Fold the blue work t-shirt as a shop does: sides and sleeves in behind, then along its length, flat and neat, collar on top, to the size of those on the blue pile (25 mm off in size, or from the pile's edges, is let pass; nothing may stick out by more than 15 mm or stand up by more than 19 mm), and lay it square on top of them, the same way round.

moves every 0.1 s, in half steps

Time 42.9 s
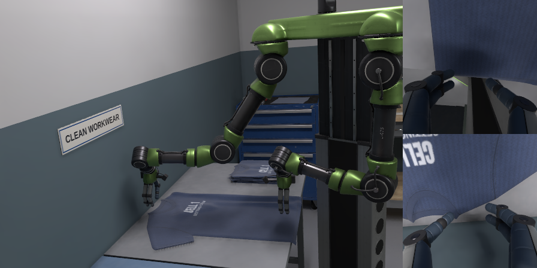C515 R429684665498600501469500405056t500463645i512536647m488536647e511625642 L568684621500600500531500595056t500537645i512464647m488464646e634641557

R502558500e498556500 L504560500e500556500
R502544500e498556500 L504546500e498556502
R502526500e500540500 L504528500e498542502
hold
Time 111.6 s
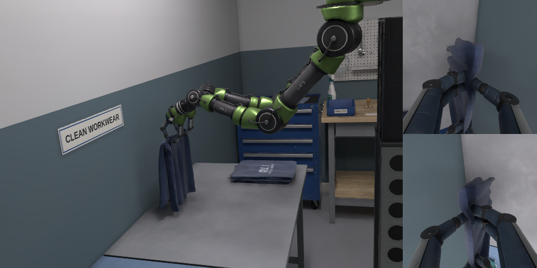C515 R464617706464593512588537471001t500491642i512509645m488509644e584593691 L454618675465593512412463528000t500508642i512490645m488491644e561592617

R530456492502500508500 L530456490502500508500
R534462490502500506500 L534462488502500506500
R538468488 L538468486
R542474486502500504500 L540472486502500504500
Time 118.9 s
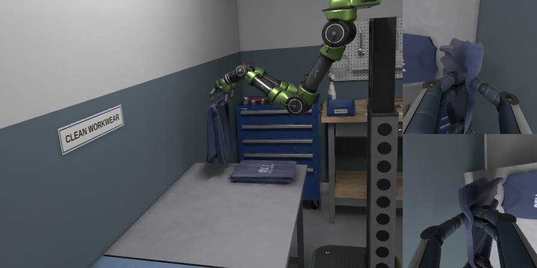C515 R519603815459590514586544472001t500491642i512509645m488509644e634602803 L509604785459590514414456528000t500508642i512490645m488492644e610601727

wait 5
R504510498 L504510498
R504522498 L504520498
R504534498 L506534496
R504540498500500498500 L506540496500500498500
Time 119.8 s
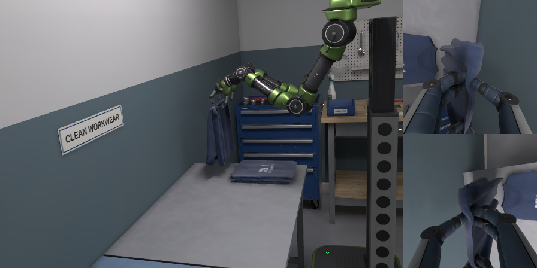C515 R519607815459590514586544472001t500491642i512509645m488509644e635603803 L510607785459590513414457528000t500508642i512490645m488492644e611602726

R506546496 L506546496
R506552496 L506550496
R512554494498500498500 L512554494500500498500
R520554492 L520554492
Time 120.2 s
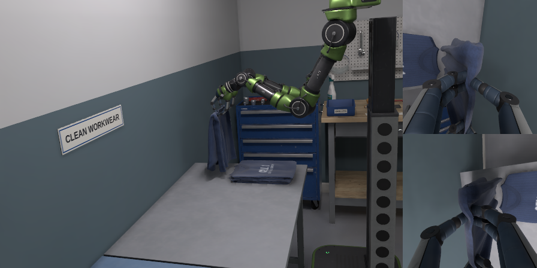C515 R520614815460591513586543472001t500491642i512509645m488509644e638604803 L510614784460591513414458528000t500508642i512490645m488492644e613604725

R534552488 L534552488500500498500
R544550486500500498500 L544550484498500498500
R554548483 L554548483498500498500
R560548481500502498500 L560548481
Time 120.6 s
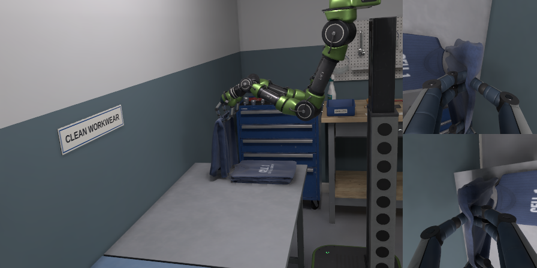C515 R527624812461591513587541472001t500491642i512509645m488509644e645607803 L517624782461591513413459528000t500508642i512490645m488492644e619607721

R566548479 L566548479500500498500
R568548479498500498500 L568548479
R570548477 L570548477500500498500
R572550479 L572550477
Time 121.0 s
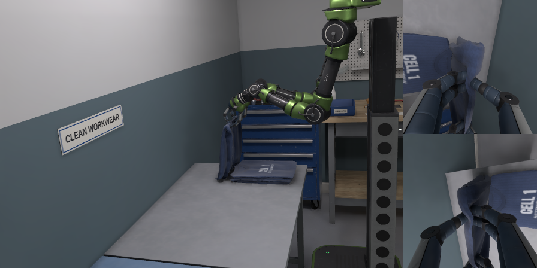C515 R536631809462591512587540472001t500491642i512509645m488509644e656611802 L526631779462592513413460528000t500508642i512490645m488492644e628611715

R574550477500500498500 L574550477
R576552477 L574552475500500498500
R576552475500500498500 L576552475
R578554475 L576554475
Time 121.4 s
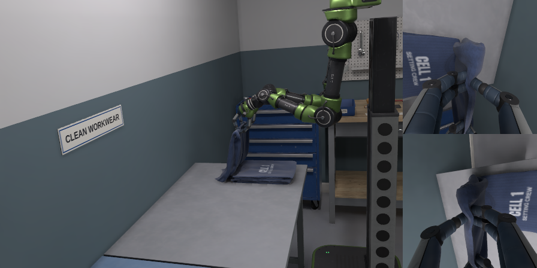C515 R549640805463592512587539472001t500491642i512509645m488509644e668614803 L539640775463592513413461528000t500508642i512490645m488492644e638614708

R578554475500500498500 L578554475498500498500
R578556475500500496500 L578554475
R578554475 L578554475
R574552477 L574552475500500498500
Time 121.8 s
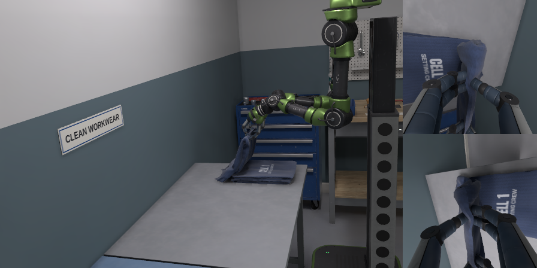C515 R560648802464592512588538472001t500491642i512509645m488509644e680615804 L550648771463592512412462529000t500508642i512490645m488492644e647615700

R556538483 L554538483
R532522490498500500500
L514508496
hold
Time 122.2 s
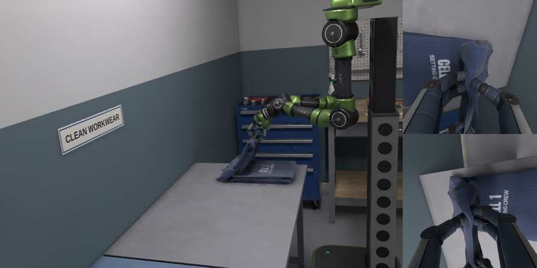C515 R566653799464593512588538471001t500491642i512509645m488509644e686615805 L557653769464592512412462529000t500508642i512490645m488492644e652615695

hold
hold
hold
hold
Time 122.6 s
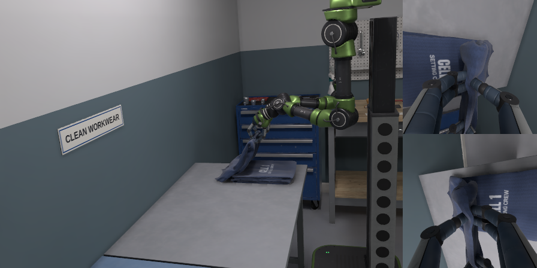C515 R566653799464593511588538471001t500491642i512509645m488509644e686615805 L557653769464593512412462529000t500508642i512490645m488492644e652615695

hold
R502498500
R504500500 L502500500
R510504496 L510504496
R520512494 L520510494
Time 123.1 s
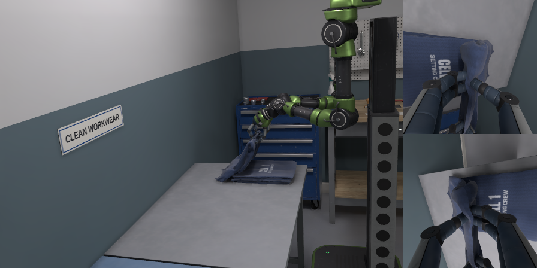C515 R567653799464593511588538471001t500491642i512509645m488509644e687615805 L557653769464593512412462529000t500508642i512490645m488492644e652615695

R530518490502500502500 L532518490500500502500
R540524488 L538524486
R546528486502500504500 L544528484
R550532484 L550532482500500504500
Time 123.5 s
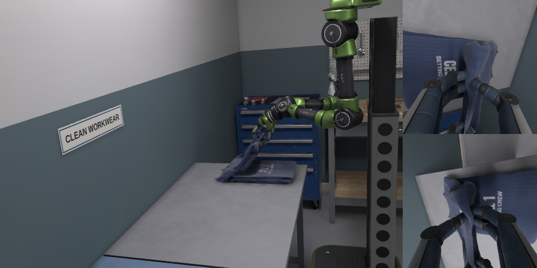C515 R573657797463592512588539472001t500491642i512509645m488509644e692614807 L563657767464592512412462529000t500508642i512490645m488492644e656614691

R552536483 L554536483
R556538483500500502500 L558540483502500504500
R560542481500500504500 L558542481
R562544481 L560546481502500504500
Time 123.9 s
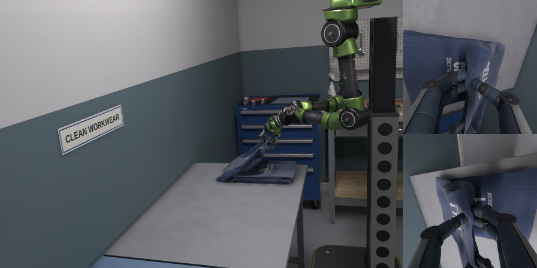C515 R580663795462592512587540472001t500491642i512509645m488509644e699613810 L570663765462592513413460528000t500508642i512490645m488492644e660613685

R562548481502500506500 L562548481502500504500
R562550481 L562550481502500506500
R560552481502500506500 L560550481502500506500
R560552481502500506500 L560552481502500506500
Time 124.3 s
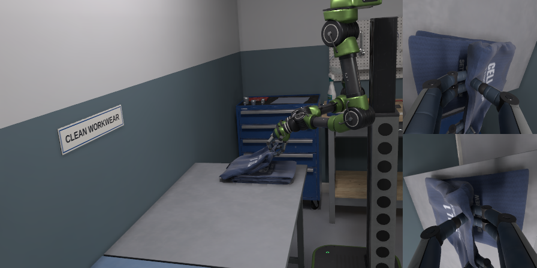C515 R590671792460591513586543472001t500491642i512509645m488509644e704611815 L580671761459590513414457528000t500508642i512490645m488492644e662611677

R556550483502500506500 L556550483502500506500
R556550483502500506500 L554550483502500506500
R552546483502500506500 L552546483502500506500
R550546484502500506500 L548544482502500506500
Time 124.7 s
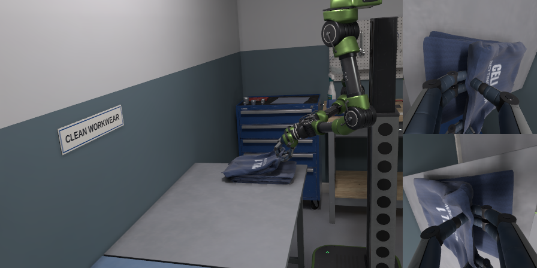C515 R598679789457589515585546472001t500491642i512509645m488509644e706610820 L588679759456589514416454527000t500508642i512490645m488492644e661610671

R544542486502500506500 L544542484502500506500
R538538488500500506500 L540538488502500506500
R534532490 L534534488
R528526492500500504500 L528526490502500504500
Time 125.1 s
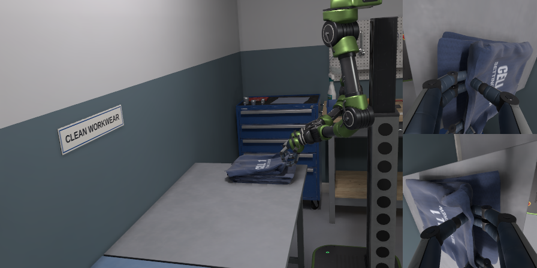C515 R605686787453587515583549473001t500491642i512509645m488509644e705609824 L595686756453587515417451527000t500508642i512490645m488492644e658609669

R520516494 L518516494
L510508496
R504502498
hold
hold
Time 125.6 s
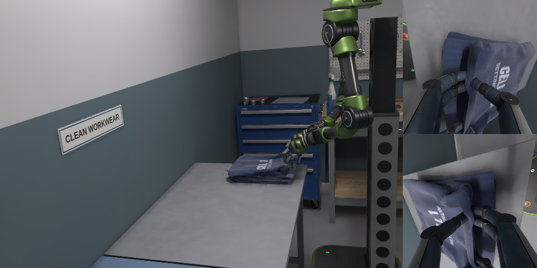C515 R607687786453587515582550473001t500491642i512509645m488509644e704609825 L597687756452587516418450526000t500508642i512490645m488492644e657609668

hold
hold
R500500500 L500500500
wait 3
R504502500504500506500 L504502500502500506500
R506502498506500512500 L506502498504500512500
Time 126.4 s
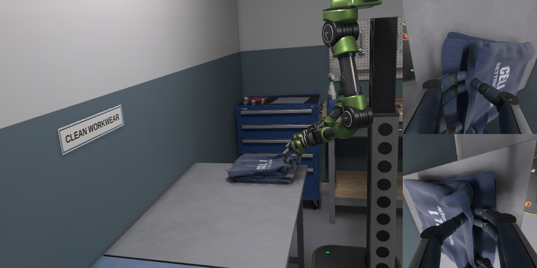C515 R607687786452586516582551473001t500491642i512509645m488509644e704609825 L597688756451586516418449526000t500508642i512490645m488492644e657609668

R510504498508500518500 L510504498506500518500
R510504496508500524500 L510504496508500522500
R512506496508500526500 L512504496508500526500
R512504496508500530500 L512504496510500528500
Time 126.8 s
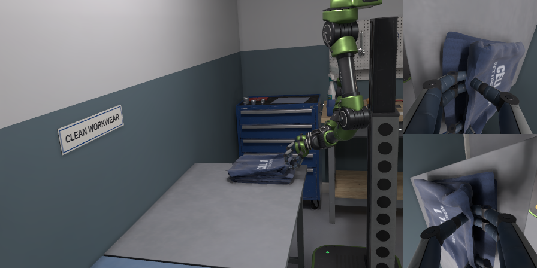C515 R608688786441579520575562476001t500491642i512509645m488509644e701610827 L598688755441579519425438524000t500508642i512490645m488492644e653610668

R512504496510500530500 L514504496510500530500
R512504494510500530500 L514506496510500530500
R512504494510500530500 L514504496510500530500
R512504496510500528500 L512504496510502528500
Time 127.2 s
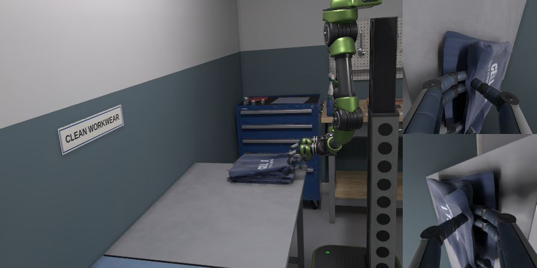C515 R610689785429567523563575479001t500491642i512509645m488509644e695611827 L600689755429567523436426520000t500508642i512490645m488492644e648611671

R512504496508500524500 L510504496508500526500
R510504498506500520500m500480490 L510504498506500520500
R508502498504500514500 L508502498504500514500m500518491
hold
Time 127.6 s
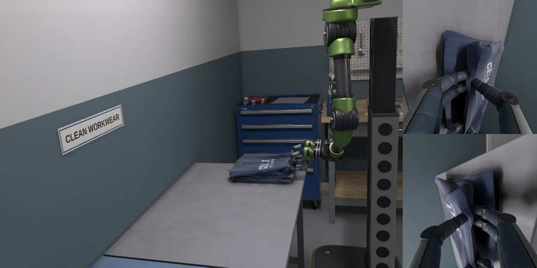C515 R611689785422558525555582482001t500491642i512509645m488509644e691612824 L601689755422558525445418518000t500508642i512490645m488492644e646612675

hold
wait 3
Rt500523487i500481491m500481491 Lt500478487i500519491m500517492
R502500500500500498500t500513494i500490496m500490496 L502500500500500498500t500488494i500510495m500508496
Rt500497501i500503500m500503501 Lt500503501i500498500m500496501
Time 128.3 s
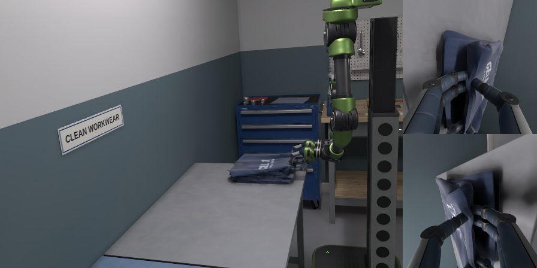C515 R611689785422558526555582482001t500491643i512509645m488509645e691612824 L601689755422558526445418518001t500509642i512490645m488492644e646612676

R502500498498500496500t500490503i500509502m500509502 L502500498498500496500t500511504i500491502m500490503
R502498498498500496500t500484503i500515502m500515502 L502498498498500496500t500517503i500486502m500485502
R502498498498500496500t500488503i500509502m500510502 L502498498498500496500t500513503i500489502m500489502
R504500500500500496500t500489501i500510501m500511501 L502498500500500496500t500511501i500490501m500490501
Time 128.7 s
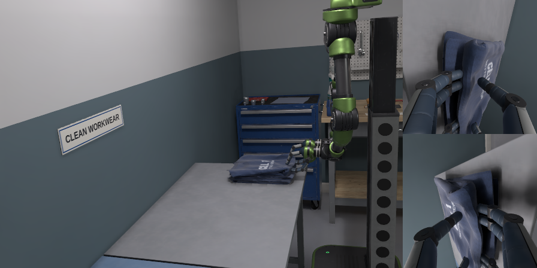C515 R611689785424560525557580481027t500477646i512521647m488521647e691612825 L601689754424560525443420519028t500524646i512478647m488478647e646612675

R504500500500500496500t500497500i500504500m500504500 L504500500500500496500t500503500i500496500m500496500
R504500500498500496500t500494499i500507499m500507499 Lt500506500i500494500m500493500
R502498500498500496500t500498500i500503500m500502500 L504500500498500496500t500503500i500497500m500497500
R506498500498500494500t500494500i500507500m500506500 L504498498498500494500t500506500i500494500m500494500
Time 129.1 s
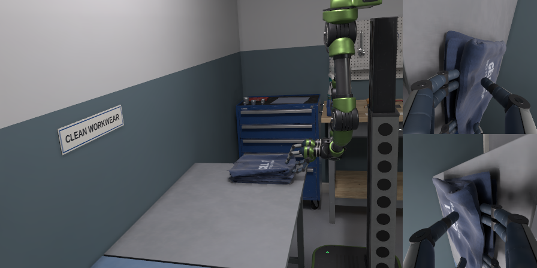C515 R612689785425561525558579481038t500471646i512527647m488527647e692612825 L602689754425561525442421519039t500529646i512473647m488473647e646611674

R508496498498500492500t500496500i500504500m500504500 L508496496496500492500t500503500i500497500m500497500
R512494498496500490500t500493500i500507500m500507500 L510494492496500490500t500506500i500494500m500493500
R514492498496500488500t500497500i500503500m500503500 L512492490496500488500t500503500i500497500m500497500
R516494500496500488500t500494500i500506500m500506500 L512494490496500488500t500506500i500494500m500494500
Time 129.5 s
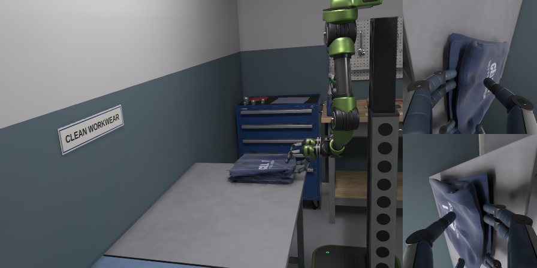C515 R613688785429566524563575479050t500466646i512533647m488533647e693611828 L603689753429566523437425520049t500534646i512468647m488467647e645611671

R514494500496500488500t500497500i500504500m500504500 L510494492496500488500t500503500i500496500m500497500
R510492504496500488500t500495500i500505500m500505500 L506492492496500488500t500505500i500495500m500495500
R506488508496500488500 L500488490496500488500
R502486514496500486500 L496486488496500486500
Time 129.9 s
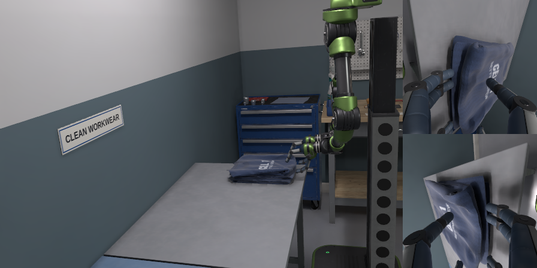C515 R615687785433571522568570478059t500461646i512537647m488537647e695610831 L604687752433571522432430522059t500539646i512463647m488463647e645609668

R502482514494500486500 L492482486496500486500
R502480518494500484500 L490480486494500484500i500499500
R502478518494500482500 L490478484494500482500
R500478520494500482500 L490478484494500482500
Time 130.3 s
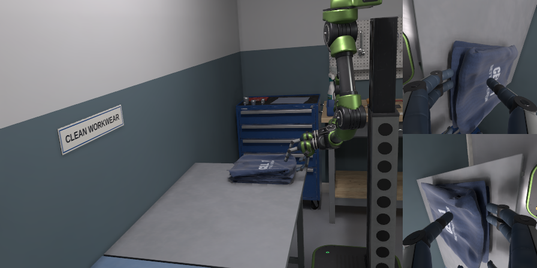C515 R615685788441578520574563476060t500461646i512538647m488538647e700608835 L603685750440578519426437524060t500539646i512462647m488462647e648607662

R500478518494500482500 L490478484494500482500
R500480516494500484500 L490480488496500484500
R500482512496500488500 L492482490496500488500
L494488492498500492500
